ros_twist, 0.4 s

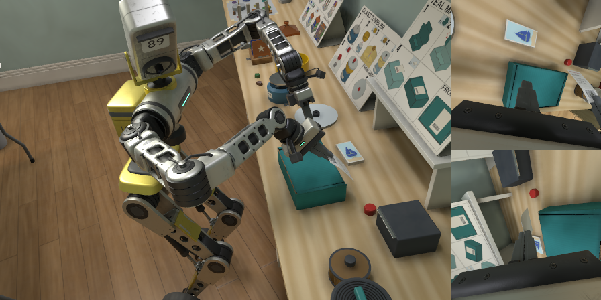R 548 -124 181, 68 23 -70, -66 -23 -72, 0. L 492 71 152, 31 -28 -91, 31 -88 37, 0. Base. Camera 548 -980 889, -26 75 -61, 97 22 -14

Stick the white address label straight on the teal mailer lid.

right_twist: {linear: {x: -0.126, y: 0.128, z: -0.013}, angular: {x: -0.01, y: -0.02, z: 0.03}}
right_gripper: {position: 0.000}
left_twist: {linear: {x: 0.000, y: 0.000, z: 0.000}, angular: {x: 0.00, y: 0.00, z: 0.00}}
left_gripper: {position: 0.000}
cmd_vel: {linear: {x: 0.000, y: 0.000}, angular: {z: 0.000}}
